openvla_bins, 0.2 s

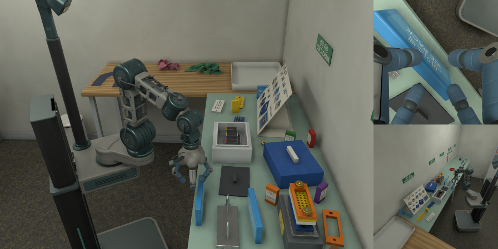R 23 213 1204, 5 85 52, -2 -52 86, 53, tips 0 -36 157, 35 0 156, 0 35 156, -36 0 156. Base. Camera 1789, -5 -85 -52

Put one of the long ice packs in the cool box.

135 131 126 131 164 150 79 128 123 130 136 128 131 128 135 131 121 128 131 128 128 128
